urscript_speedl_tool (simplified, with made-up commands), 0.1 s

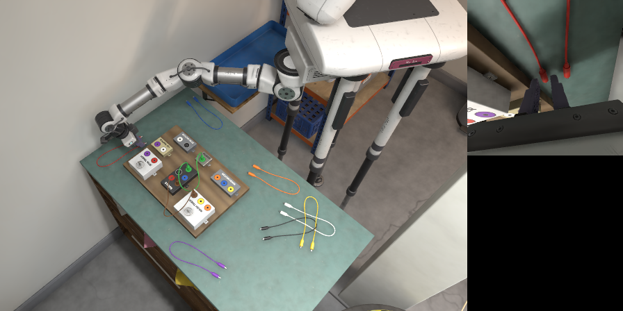R -365 1355 931, 37 90 22, -52 0 85, 20. Base. Camera 1385, 2 84 54, 100 -2 0

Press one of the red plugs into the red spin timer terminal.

speedl(in_tool([0.014, 0.000, 0.014, 0.07, -0.26, 0.01]), a=5)
rq_move(209)
set_base([0.000, 0.000, 0.00])
